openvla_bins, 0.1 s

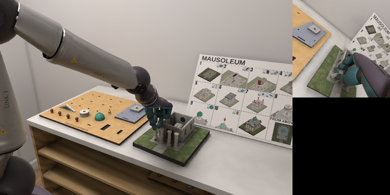R 32 96 799, 4 91 42, 56 -37 74, 0, tips 15 40 125, 24 56 126, 6 54 124, -10 43 56, -22 42 51. Base. Camera 486, 0 -92 -40

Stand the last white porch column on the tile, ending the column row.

128 129 128 128 128 128 0 128 128 128 128 128 128 128 128 128 128 128 128 128 128 128 128 128 128
